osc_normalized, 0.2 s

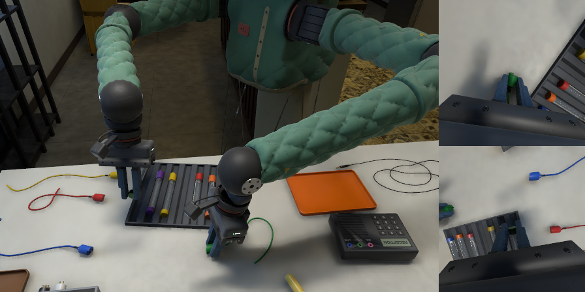R 931 307 927, 21 22 -95, 64 -77 -3, 17. L 868 507 866, 23 -12 -97, -47 -88 0, 18. Camera 1159 804 1457, -57 -55 -61, -70 71 1

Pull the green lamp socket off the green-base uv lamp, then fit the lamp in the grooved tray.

[-0.009, -0.018, -0.067, -0.041, -0.001, 0.040, 0.99, 0.000, 0.000, 0.000, 0.000, 0.000, 0.000, 1.00]
